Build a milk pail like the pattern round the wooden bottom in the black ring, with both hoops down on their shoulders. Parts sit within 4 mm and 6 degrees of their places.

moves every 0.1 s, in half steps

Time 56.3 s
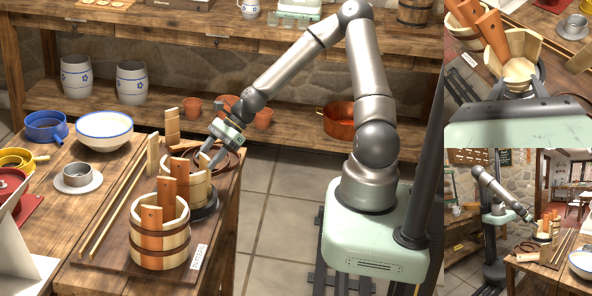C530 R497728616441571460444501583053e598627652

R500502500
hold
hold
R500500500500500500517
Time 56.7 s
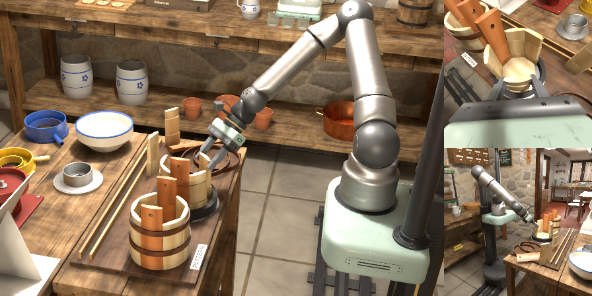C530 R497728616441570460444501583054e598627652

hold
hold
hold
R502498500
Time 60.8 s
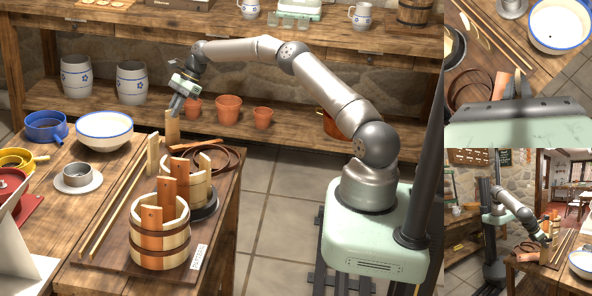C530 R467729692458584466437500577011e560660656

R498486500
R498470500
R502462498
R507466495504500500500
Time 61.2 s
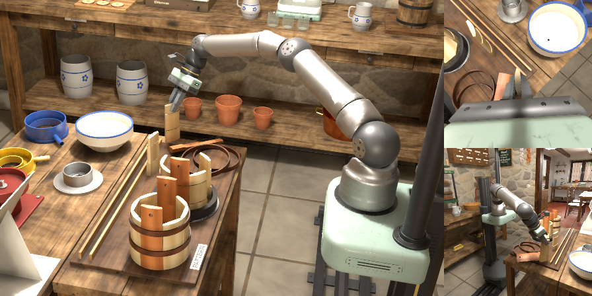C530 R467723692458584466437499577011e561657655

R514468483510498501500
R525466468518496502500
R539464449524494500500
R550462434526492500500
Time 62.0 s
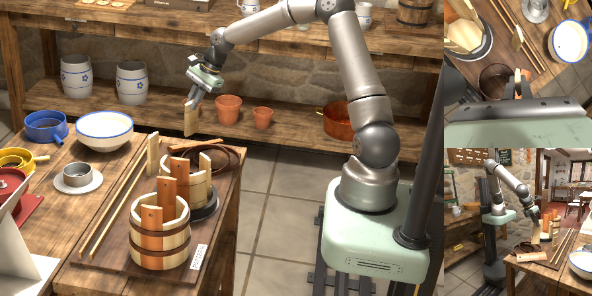C530 R486708665461591489428477565011e581616639

R554466415507484493500
R552468412501482492500
R550468412497480492500
R548466410493476491500
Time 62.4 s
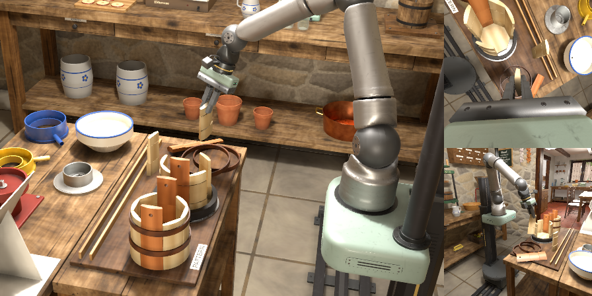C530 R498701646468593485418480554011e589604626

R547466408489474493500
R547466406485474493500
R543468405479474492500e528486480
R537472405476472494500e523494494
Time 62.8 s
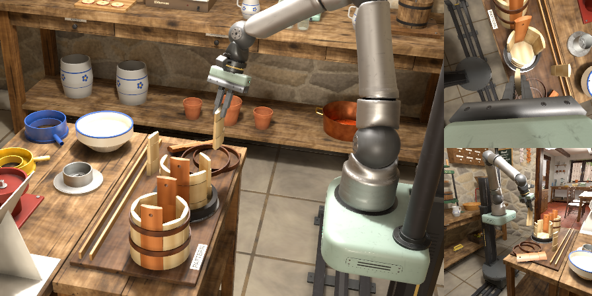C530 R508694625477592468408491538011e596598618

R530480410474472496500
R524488416474474496500
R510500431476478496500
R501516444480482498500
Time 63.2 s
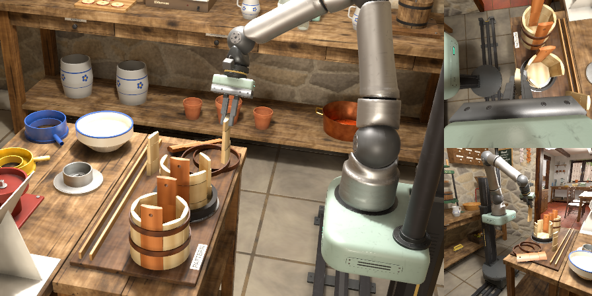C530 R512693608488586450402499522011e598599620

R486542457488490499500
R475566470
R469580483
R470580495
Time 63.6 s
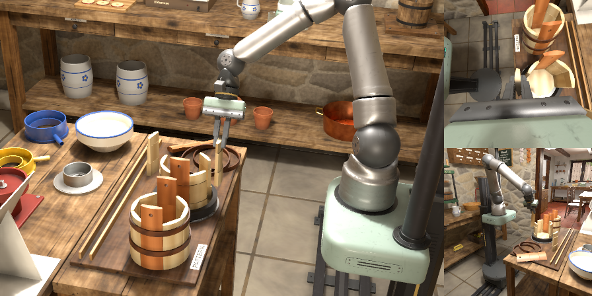C530 R507708602490584446402500519011e589607630

R474564502
R480546502
R484534503
R482526504500500500500
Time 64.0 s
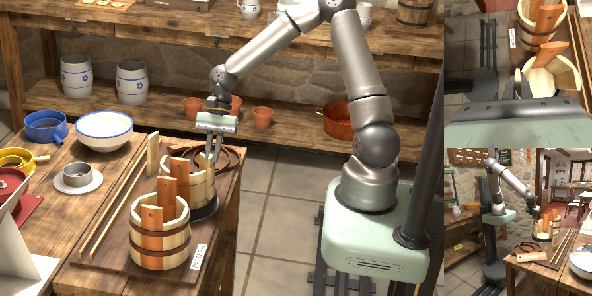C530 R502718603490584447402500519011e581614636

R488514505
hold
R500498500
hold
hold
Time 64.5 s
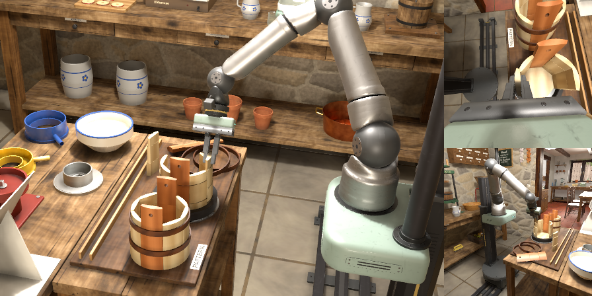C530 R501719603490584447402500519011e580615637

R500504500
R498510500498500500500
R500514500
R500518500
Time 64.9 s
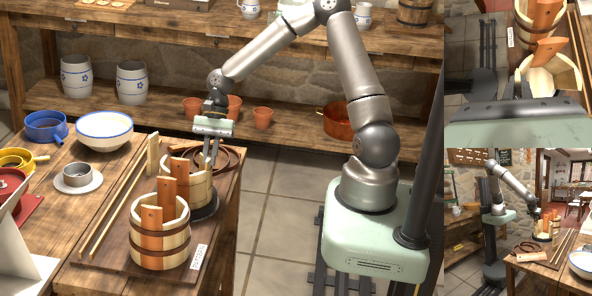C530 R501721603490583446402500519011e579617639

R500524500
R500528500
R498524500
R498518500
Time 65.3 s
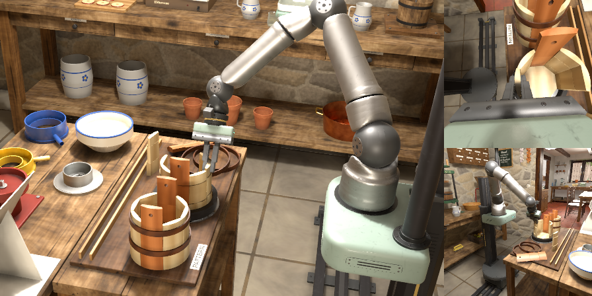C530 R501727603490583446402500519011e577620641

R500510500
hold
hold
hold
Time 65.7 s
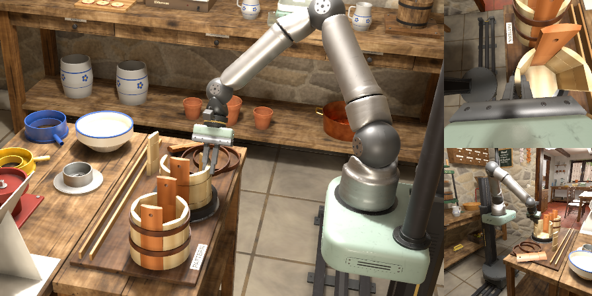C530 R501728603490583446402500519011e576620641

R500502500500500500521
hold
hold
hold
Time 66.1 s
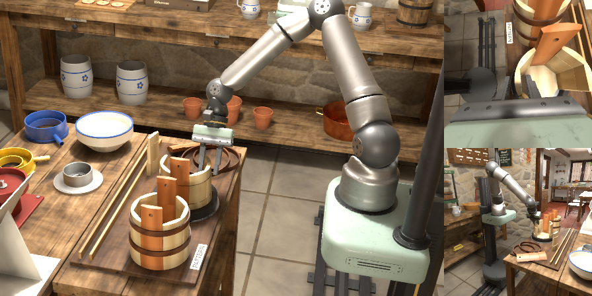C530 R501728603490583446402500519032e576621641

R501492506
R503478514
R504466522
R504462526
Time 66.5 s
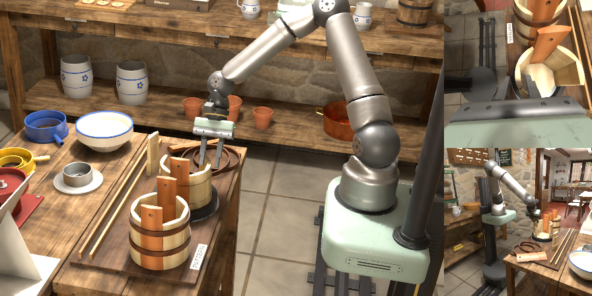C530 R501723607489584446402500519032e579619640

R495462528500502500500
R485466533502504500500
R468474545502508498503
R450484560502510498500
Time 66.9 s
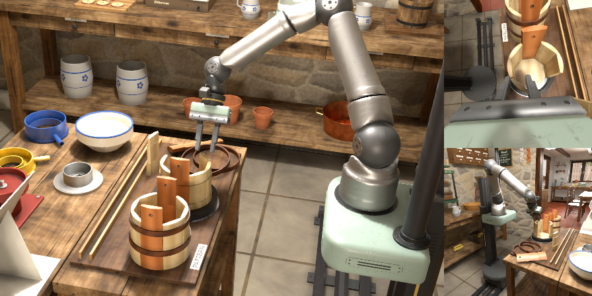C530 R496716616488584448403501524032e580617639

R438490569504512498505
R433492574506512499500
R431496576506512499507
R429500578506514499500
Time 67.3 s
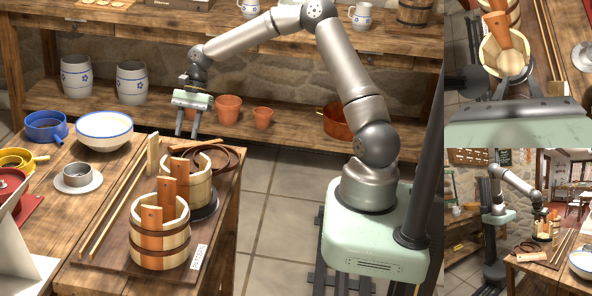C530 R481714633484586452405501533039e572623642

R427502576506514499500
R427504574506512499500
R432508568504512500500
R439512557504512500500
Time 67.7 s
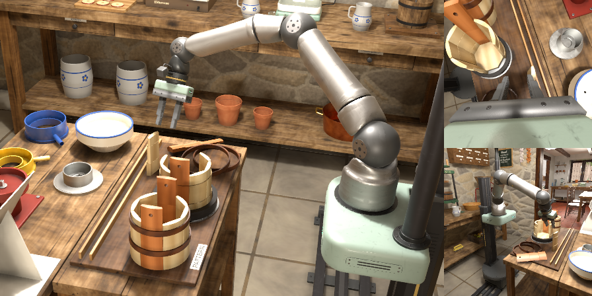C530 R466715648481588457409501541039e559635643

R452518540504510498500
R466522519504506500500
R481518508502504500500
R492508503
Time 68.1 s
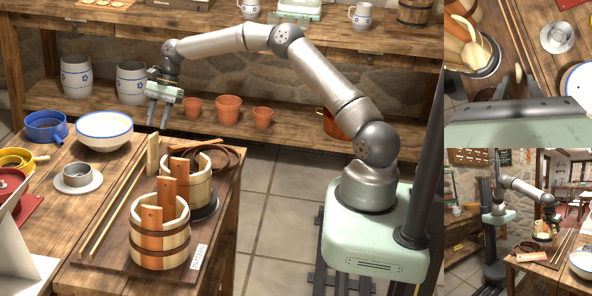C530 R459719652480589459411501545039e552643643

hold
hold
hold
R497512494
R493524487
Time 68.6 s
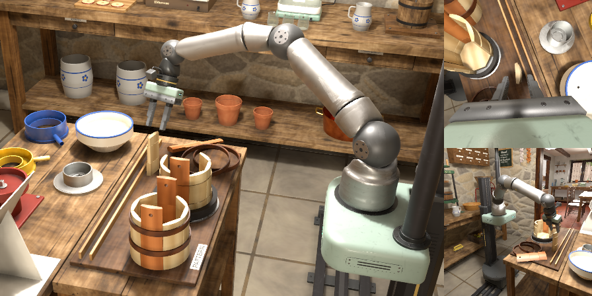C530 R459720652479589459411500545039e552643643

R491534485
R493534483
R493532485
R493526489
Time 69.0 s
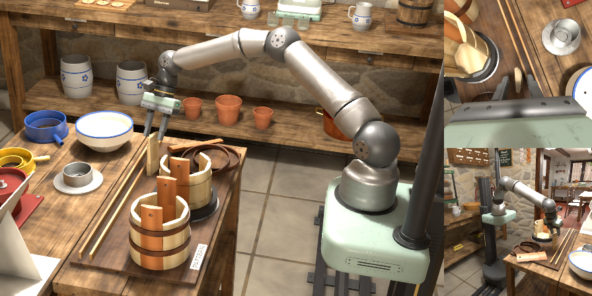C530 R457727648480589459411500545039e550646643

R497514494
hold
hold
R500500502500500500461
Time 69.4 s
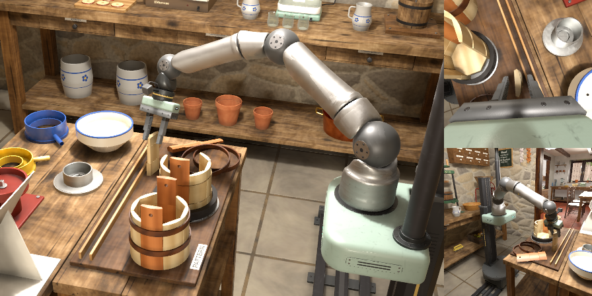C530 R457729648480589459411500545039e549647643

R500500500
R500502500
hold
hold
hold
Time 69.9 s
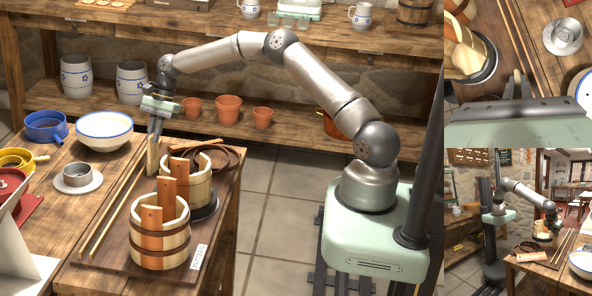C530 R457729648480589459411500545011e549647643

R500486500
R500470498500502500500
R500462498
R502464496500504500500
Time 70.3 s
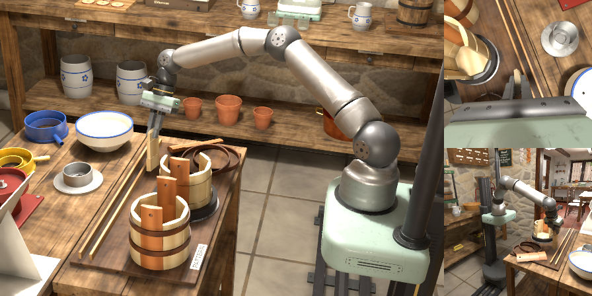C530 R457724647479589460411500546011e550644642

R507464489500512500500
R514462479500518500500
R523464464500524500500
R535470449500528500500
